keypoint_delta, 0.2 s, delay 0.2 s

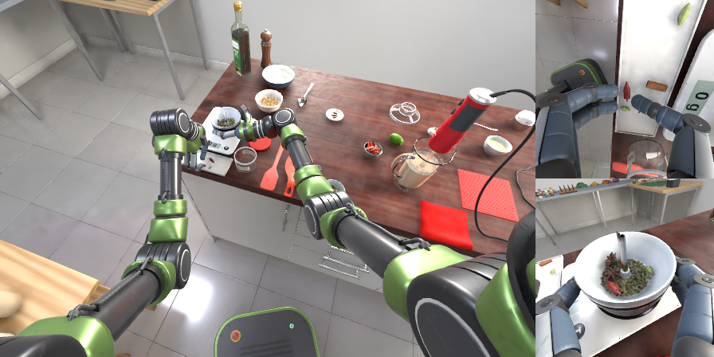R -147 637 667, -71 35 61, 65 0 76, 99, tips 0 -57 145, 12 59 146, -12 58 146. L -230 672 512, -2 100 -8, 32 8 94, 15, tips 0 17 129, 12 -16 131, -12 -15 131. Base. Head -9 56. Camera 696, 0 83 56, 100 0 0

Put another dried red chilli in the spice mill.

R500500500510500512491500489t500529500i500476500m500476501 L501516502507498520505503511t500500500i500500500m500500500 B500500500
